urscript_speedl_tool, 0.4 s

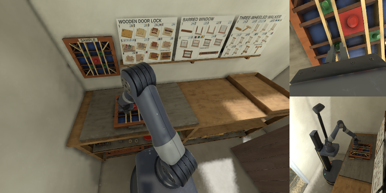R -145 698 456, -2 97 24, 99 -1 14, 15. Base. Head -8 48. Camera 769, 0 74 67, 100 0 0

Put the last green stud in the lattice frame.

speedl(in_tool([-0.005, 0.002, 0.016, 0.02, -0.01, 0.00]), a=5)
rq_move(255)
set_base([0.000, 0.000, 0.000])
set_head([0.00, 0.00])
